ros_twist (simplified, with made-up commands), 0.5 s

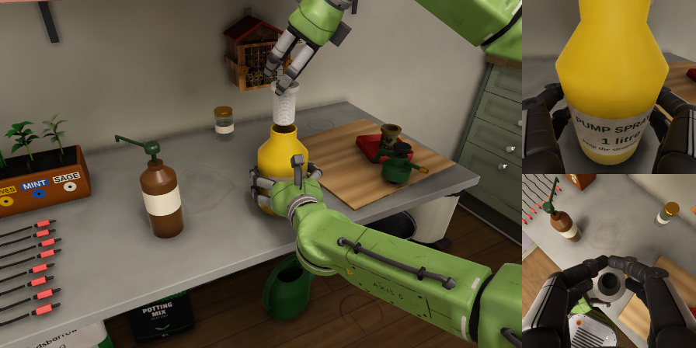R 604 58 281, 48 23 -85, 44 -90 0, 0, tips 19 -7 143, 18 5 142, -18 28 146, -18 -29 146. L 592 53 73, 83 -52 -20, -53 -85 0, 91, tips 19 55 147, 18 -52 147, -18 -52 147, -18 54 147. Base. Camera 185 495 479, 60 -57 -56, -69 -73 0

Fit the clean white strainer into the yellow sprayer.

right_twist: {linear: {x: -0.001, y: 0.001, z: -0.025}, angular: {x: -0.03, y: 0.00, z: 0.00}}
right_gripper: {position: 0.000}
right_thumb: {thumb_x: 0.000, thumb_y: 0.004, thumb_z: -0.001}
right_index: {index_x: 0.000, index_y: -0.006, index_z: -0.002}
right_middle: {middle_x: 0.000, middle_y: -0.005, middle_z: -0.001}
right_ring: {ring_x: 0.000, ring_y: 0.005, ring_z: -0.001}
left_twist: {linear: {x: 0.000, y: 0.000, z: 0.000}, angular: {x: 0.00, y: 0.00, z: 0.00}}
left_gripper: {position: 0.076}
left_thumb: {thumb_x: 0.000, thumb_y: 0.000, thumb_z: 0.000}
left_index: {index_x: 0.000, index_y: 0.000, index_z: 0.000}
left_middle: {middle_x: 0.000, middle_y: 0.000, middle_z: 0.000}
left_ring: {ring_x: 0.000, ring_y: 0.000, ring_z: 0.000}
cmd_vel: {linear: {x: 0.000, y: 0.000}, angular: {z: 0.000}}
